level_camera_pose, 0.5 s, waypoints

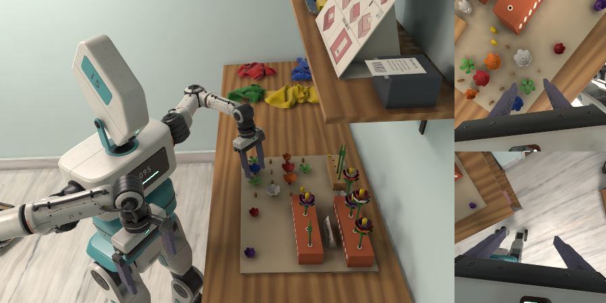R -250 824 608, 0 100 0, -59 0 -81, 128. L 32 1053 1225, 12 98 -12, -73 0 -69, 70. Base. Camera 1164, -5 61 79, 100 8 0
R437706402500600500441500419128 L508763556512598488427500431070 B500500500

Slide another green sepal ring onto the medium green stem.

L505772564510599490426501432070
